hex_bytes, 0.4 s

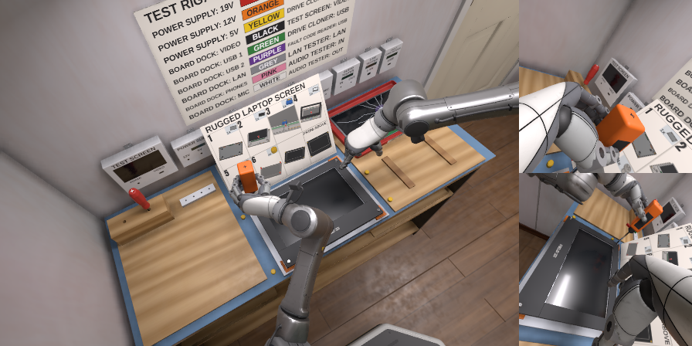R 225 764 500, 13 99 6, -97 14 -19, 71, tips 9 -10 133, 16 107 136, 6 47 80, -11 43 72. L -109 724 432, -24 36 90, 97 -1 26, 36, tips 14 -23 134, 26 -75 136, 7 -76 135, -11 -76 131. Base. Camera 1726, -9 85 53, 99 10 0

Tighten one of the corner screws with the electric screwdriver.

8028037FF8008008005208008008008008008008008008008008008008617F27DA6A480088ECCA800800800800800800800800800800800800800800800
